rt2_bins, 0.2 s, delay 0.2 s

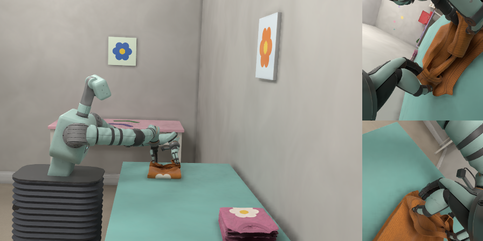R 491 222 46, 5 -29 -96, 17 95 -27, 26, tips 13 20 105, 18 59 105, 4 59 105. L 629 216 42, 24 -35 -90, 5 94 -35, 26, tips 12 -20 105, 18 -59 105, 4 -58 105. Base. Camera 470 -2192 656, 7 99 -14, 100 -7 4

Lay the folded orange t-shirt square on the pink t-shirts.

0 128 130 128 132 127 127 168 128 128 128 128 127 128 128 128 128 127 129 128 131 128 128 167 128 128 128 128 128 128 128 128 128 128 128 128
